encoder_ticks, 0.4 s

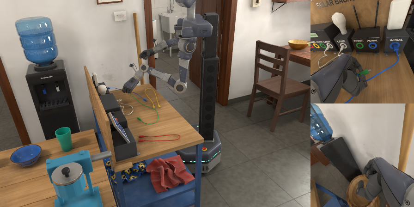R joints 107 68 -117 128 10 -33 121, 446 -272 152, 58 58 -58, 71 -71 0, 12, tips 17 28 106, 17 66 108, 6 44 74, -10 40 66, -21 40 59. L joints 21 14 -33 100 -16 -75 72, 545 191 39, 33 -28 -90, -64 -77 0, 0, tips 18 -37 106, 18 -58 108, 6 -45 63, -10 -43 56, -22 -42 51. Torso joints 563. Base. Camera 261 1888 815, 4 -89 -46, -100 -1 -6
3261,2816,716,3502,2158,1674,3421,12,17,28,106,17,66,108,6,44,74,-10,40,66,-21,40,59,2288,2211,1670,3189,1869,1194,2869,0,18,-37,106,18,-58,108,6,-45,63,-10,-43,56,-22,-42,51,563,0,0,2048

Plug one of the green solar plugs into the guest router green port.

3262,2816,716,3502,2157,1675,3420,12,17,28,107,17,66,108,6,44,75,-10,40,66,-21,40,59,2179,2338,1694,3117,1761,973,3128,0,21,-57,93,22,-38,95,6,-45,63,-10,-43,56,-21,-41,51,563,0,0,2048
